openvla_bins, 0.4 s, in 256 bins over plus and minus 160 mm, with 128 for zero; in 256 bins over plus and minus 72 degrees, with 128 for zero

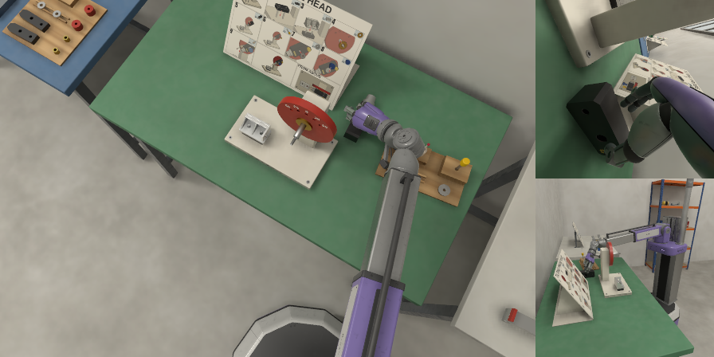R 288 -189 1240, 14 -33 93, -91 -41 -1, 62, tips 15 8 122, 24 85 123, 6 86 123, -8 31 78, -18 32 70. Base. Camera 1201, -1 -27 -96

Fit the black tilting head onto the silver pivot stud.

128 130 135 128 128 128 148 128 133 128 128 125 129 128 125 128 128 128 127 129 128 127 128 128 128
